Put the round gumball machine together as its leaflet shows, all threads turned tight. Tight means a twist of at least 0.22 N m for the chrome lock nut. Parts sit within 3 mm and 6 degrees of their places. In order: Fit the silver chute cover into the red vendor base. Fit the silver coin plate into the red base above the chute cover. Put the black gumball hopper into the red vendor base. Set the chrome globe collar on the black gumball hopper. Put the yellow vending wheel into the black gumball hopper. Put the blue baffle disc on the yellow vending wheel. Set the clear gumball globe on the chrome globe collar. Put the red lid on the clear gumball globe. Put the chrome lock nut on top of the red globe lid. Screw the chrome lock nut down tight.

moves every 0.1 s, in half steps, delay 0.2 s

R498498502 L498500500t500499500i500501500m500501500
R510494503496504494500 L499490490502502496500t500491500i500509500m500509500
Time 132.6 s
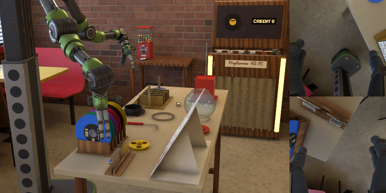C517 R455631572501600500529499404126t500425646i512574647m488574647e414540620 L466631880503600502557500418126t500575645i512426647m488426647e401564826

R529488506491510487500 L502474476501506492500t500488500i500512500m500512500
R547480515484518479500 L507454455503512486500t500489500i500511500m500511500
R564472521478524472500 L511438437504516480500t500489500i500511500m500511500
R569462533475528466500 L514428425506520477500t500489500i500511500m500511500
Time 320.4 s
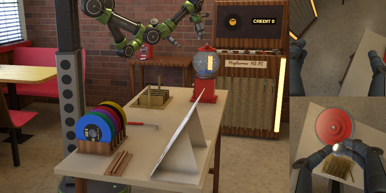C517 R588570809526596502518498402020t500482644i512518646m488519646e507562770 L560600923574567508511500401126t500574645i512428647m488428647e460604885

R527540510500484502500
R512536503
R504520500500496500500
hold
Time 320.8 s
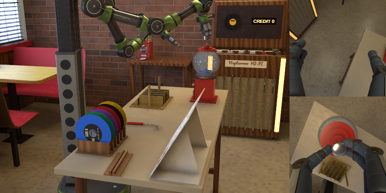C517 R597572813523597505530498405020t500482644i512518646m488519646e512549771 L560600923574567508511500401126t500574645i512428647m488428647e460604885

hold
hold
Rm500487495
hold
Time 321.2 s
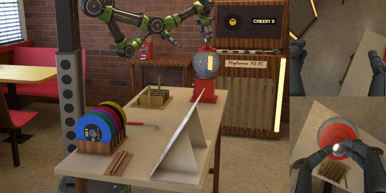C517 R598575813522597505532498405020t500482644i512518646m488519646e512549770 L560600923574567508511500401126t500574645i512428647m488428647e460604885

hold
hold
R494496496
hold
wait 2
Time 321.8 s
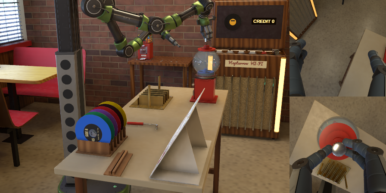C517 R598575813523597505532498405020t500482644i512518646m488519646e512549770 L560600923574567508511500401126t500574645i512428647m488428647e460604885

R496500496
R496502496500500502500
R496504496
R498506498
R498508498
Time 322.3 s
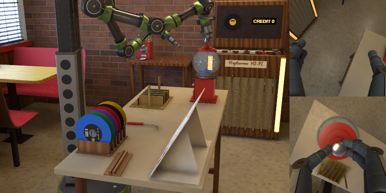C517 R598575813522597505532498405020t500482644i512518646m488519646e512549770 L560600923574567508511500401126t500574645i512428647m488428647e460604885

R498512498
R496514498
R496514496
R496510496
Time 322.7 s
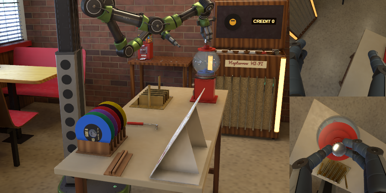C517 R598577813521598505532498405020t500482644i512518646m488519646e512549770 L560600923574567508511500401126t500574645i512428647m488428647e460604885

hold
hold
hold
R496498496500500498500
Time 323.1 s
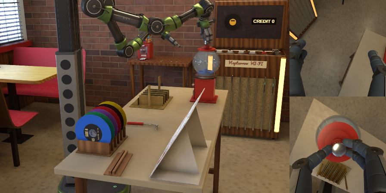C517 R598579813522598505532498405020t500482644i512518646m488519646e512550770 L560600923574567508511500401126t500574645i512428647m488428647e460604885

R494500498500500496500
R494502498500500494500
R494504498499500492500
R494504498499500492500
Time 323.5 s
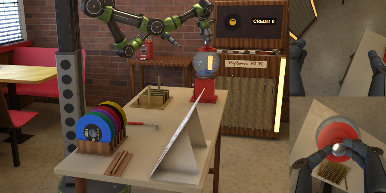C517 R598579813523597505532497405020t500482644i512518646m488519646e511551770 L560600923574567508511500401126t500574645i512428647m488428647e460604885

R494502498499500492500
R496502496500500494500
hold
hold
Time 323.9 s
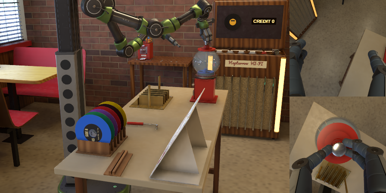C517 R598580813527596505532496405020t500482644i512518646m488519646e510554770 L560600923574567508511500401126t500574645i512428647m488428647e460604885

hold
R496500498500528500500
R496500498500554500500
R498502500500578500500
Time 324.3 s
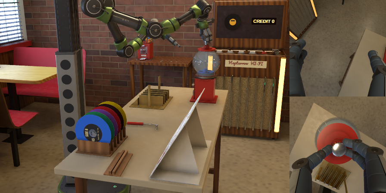C517 R598580813528596505531496405020t500482644i512518646m488519646e510555770 L560600923574567508511500401126t500574645i512428647m488428647e460604885

R498502500500588500500
R498500500500592500500
R498500500500594500500
R498500498500594500500
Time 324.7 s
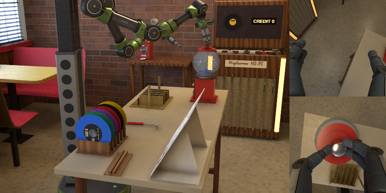C517 R598580813527596494494495400019t500482644i512518646m488519646e507560773 L560600923574567508511500401126t500574645i512428647m488428647e460604885

R498500498500594498500
R498500498500594498500
R500500498500590498500
R498500498500566498500
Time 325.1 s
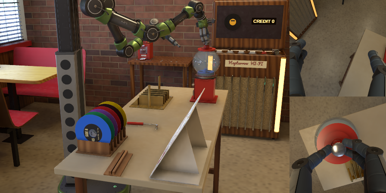C517 R598580813521596481447495415020t500482644i512517646m488518646e504561777 L560600923574567508511500401126t500574645i512428647m488428647e460604885

hold
hold
hold
hold
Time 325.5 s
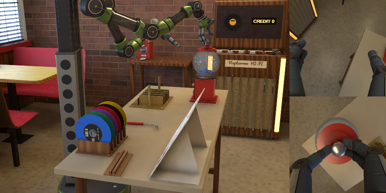C517 R598580813514596476422495437020t500481644i512517646m488518646e504559782 L560600923574567508511500401126t500574645i512428647m488428647e460604885

R496500496500502500500
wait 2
Rt500509498i500493498m500490497
R496500496500494500500t500503499i500497499m500497499
R494500496500468500500t500499500i500501500m500501500
R494500496500436498500t500498500i500502500m500502500
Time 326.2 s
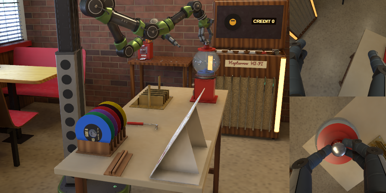C517 R598580813514596475421496439020t500481644i512517646m488518646e504558782 L560600923574567508511500401126t500574645i512428647m488428647e460604885

R492500497500410496500t500497500i500503500m500504500
R492498497500398496500t500497500i500504500m500505500
R492496497502392494500t500495500i500506500m500505500
R494496494502390494500
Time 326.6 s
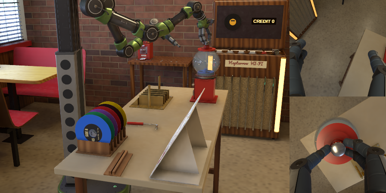C517 R598580813520596479439496421025t500478645i512519646m488520646e503562779 L560600923574567508511500401126t500574645i512428647m488428647e460604885

R494496494504390496500m500502500
R495496492504390496500
R495494492506390498500
R495494492506390498500m500501500
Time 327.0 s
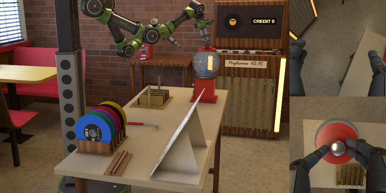C517 R597580813531595494492496400035t500473645i512525646m488525646e505564773 L560600923574567508511500401126t500574645i512428647m488428647e460604885

R497494490508390497500
R497496492506396500500
R496496494506422500500
hold
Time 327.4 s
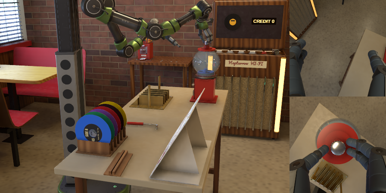C517 R597580812529595514549498413036t500473645i512525646m488526646e510555768 L560600923574567508511500401126t500574645i512428647m488428647e460604885

hold
hold
R496496496
hold
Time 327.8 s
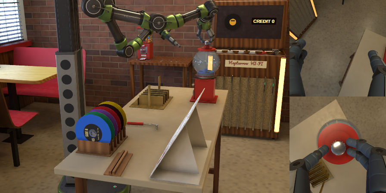C517 R597580812523594525575500433036t500473645i512525646m488526646e515544767 L560600923574567508511500401126t500574645i512428647m488428647e460604885

Rt500503500i500497500m500497500
Rt500511500i500489500m500489500
hold
R496498496500502500500t500505500i500496500m500496500
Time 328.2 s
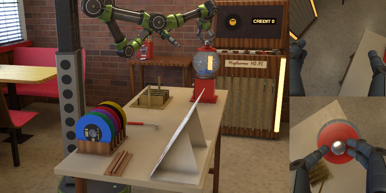C517 R597579812523594525575500434035t500473645i512525646m488526646e515544766 L560600923574567508511500401126t500574645i512428647m488428647e460604885

R496498498500508500500t500505498i500496499m500498499
R496500498500534500500t500514493i500489495m500492496
R494500500500566500500t500522489i500482492m500484493
R494498502500596500500i500483493m500485494
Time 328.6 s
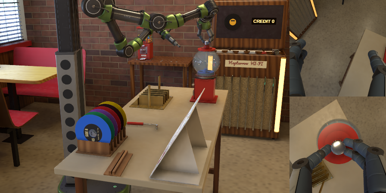C517 R597579812523594525574500433022t500480646i512520647m488518646e515544766 L560600923574567508511500401126t500574645i512428647m488428647e460604885

R494496504502620498500t500522490i500482493m500485494
R494496504502634498500m500485495
R496496504502640498500
R498496504502642498500t500516494i500486495m500490497
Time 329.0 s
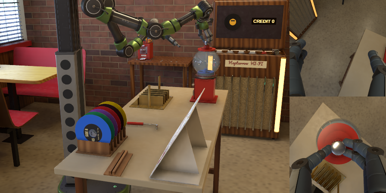C517 R597580813531594513541499409019t500482644i512518646m488516645e509558768 L560600923574567508511500401126t500574645i512428647m488428647e460604885

R500496504502644498500t500517493
R500496504502644496500t500519492i500484494m500488496
R502496502502644496500t500522490i500482493m500486494
R502496502500620496500
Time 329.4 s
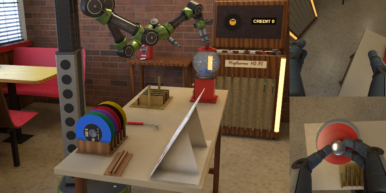C517 R597580813531594488467498406019t500481644i512518646m488516645e502566775 L560600923574567508511500401126t500574645i512428647m488428647e460604885

R500494500500580496500
R498494498m500486495
Rt500516494i500486495m500490497
Rm500491497
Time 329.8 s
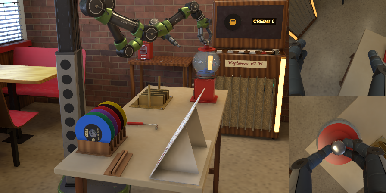C517 R598580814517594471416499446019t500482644i512518646m488516645e502561784 L560600923574567508511500401126t500574645i512428647m488428647e460604885

Rt500518492i500484494m500488496
Rt500521491i500483493m500487495
Rt500511496i500491497m500493498
R496496496t500499500i500500501m500500501
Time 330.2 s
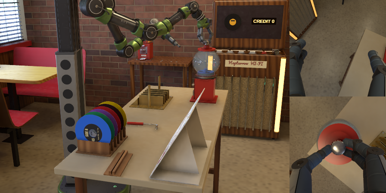C517 R598580814516594470412500452019t500481644i512518646m488516645e502560785 L560600923574567508511500401126t500574645i512428647m488428647e460604885

R496496496500476500500t500498500i500502500m500502500
R494498494500436500500t500497500i500503500m500503500
R491500493500398500500
R491500491500374500500m500502500
R491498491502362500500
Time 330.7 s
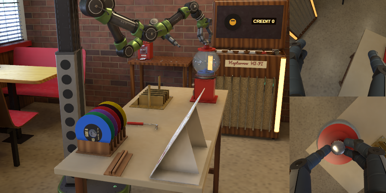C517 R598579813521594473422499438025t500478645i512521646m488519646e501562783 L560600923574567508511500401126t500574645i512428647m488428647e460604885

R493498492502358500500
R493498492502356500500
R495496492504354500500
R497496492504360502500
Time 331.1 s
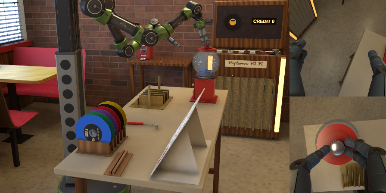C517 R597580813533594492482498402027t500477645i512522646m488520646e502567774 L560600923574567508511500401126t500574645i512428647m488428647e460604885

R499496492504368502500i500501500m500502500
R497496492502382502500t500499500
R496496494504414502500m500502500
hold
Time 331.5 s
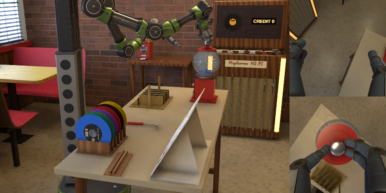C517 R598580812529594517552499415028t500477645i512522646m488521646e510557768 L560600923574567508511500401126t500574645i512428647m488428647e460604885

R492496497m500501500
R494496496500492500500i500501500m500501500
Rt500499501m500502501
hold
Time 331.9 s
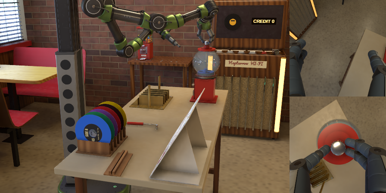C517 R597580812523594526575500433030t500476645i512523646m488522646e515544766 L560600923574567508511500401126t500574645i512428647m488428647e460604885

hold
Rt500503500i500497500m500497500
R494498498500502500500t500511500i500489500m500489500
Rt500506498i500496499m500495498
R494498498500508500500t500501500i500498500m500497500
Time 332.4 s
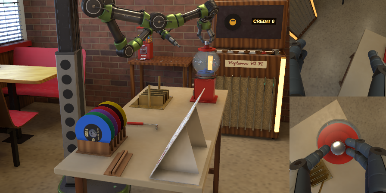C517 R597579812522594525575500434031t500476646i512523646m488524647e515543766 L560600923574567508511500401126t500574645i512428647m488428647e460604885

R496500498500534500500t500506498i500495499m500496499
R494498500500566500500t500515495i500487496m500489497
R492498503500598500500t500524489i500481493m500482493
R492498505502620498500t500525489i500481493m500482493
